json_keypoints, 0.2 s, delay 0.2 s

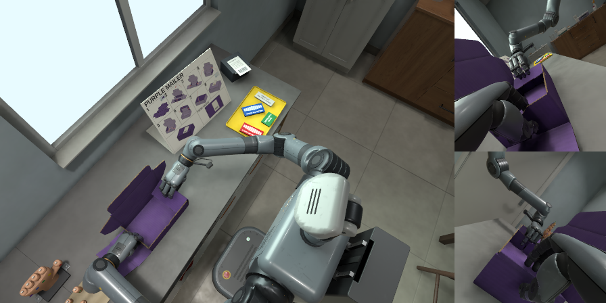R 521 22 74, 2 45 -89, 3 89 45, 29, tips 16 23 123, 25 67 124, 6 70 124, -14 66 121. L 517 249 39, 0 -37 -93, -17 92 -36, 0, tips 17 -40 123, 24 -53 125, 6 -45 64, -14 -43 57. Camera 189 248 1232, 19 -40 -90, -83 -55 6
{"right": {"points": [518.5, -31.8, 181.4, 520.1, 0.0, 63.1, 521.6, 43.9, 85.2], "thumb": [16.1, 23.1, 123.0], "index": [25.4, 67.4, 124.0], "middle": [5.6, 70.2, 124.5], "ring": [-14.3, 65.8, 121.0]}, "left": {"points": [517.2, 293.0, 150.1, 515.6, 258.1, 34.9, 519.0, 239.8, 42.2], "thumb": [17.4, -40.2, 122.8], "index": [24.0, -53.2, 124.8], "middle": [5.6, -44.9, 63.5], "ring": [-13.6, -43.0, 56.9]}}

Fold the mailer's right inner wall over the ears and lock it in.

{"right": {"points": [520.7, -8.6, 171.1, 520.5, 5.4, 49.5, 522.1, 51.3, 64.4], "thumb": [16.3, 24.5, 123.1], "index": [25.4, 68.2, 123.9], "middle": [5.6, 70.5, 124.4], "ring": [-14.3, 65.7, 121.0]}, "left": {"points": [520.7, 295.6, 136.0, 515.3, 260.4, 20.9, 518.9, 242.1, 28.1], "thumb": [18.9, -54.2, 117.8], "index": [23.0, -36.9, 117.4], "middle": [5.6, -45.0, 63.6], "ring": [-13.3, -42.0, 56.3]}}
